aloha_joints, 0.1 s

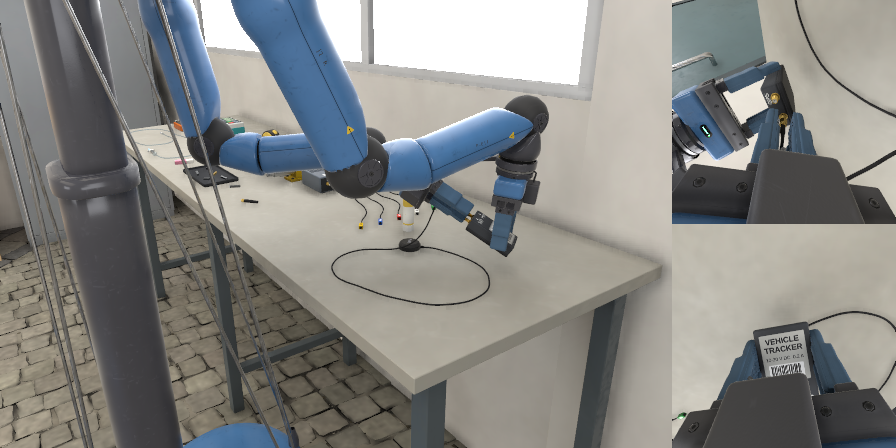R joints 6 17 86 5 -107 50, 528 -243 68, -5 9 -99, -82 -58 -1, 55. L joints -37 4 91 24 -39 -149, 494 -173 105, 50 -71 -50, 16 65 -75, 14. Torso joints 745. Base. Camera -197 -911 477, 45 81 -37, 86 -50 -4
[-0.654, 0.063, 1.588, 0.427, -0.672, -2.598, 0.15, 0.102, 0.298, 1.506, 0.088, -1.859, 0.875, 0.58, 0.745, 0.000, 0.000, 0.000]

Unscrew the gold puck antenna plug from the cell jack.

[-0.653, 0.064, 1.585, 0.429, -0.672, -2.597, 0.00, 0.103, 0.298, 1.507, 0.088, -1.861, 0.875, 0.48, 0.745, 0.000, 0.000, 0.000]
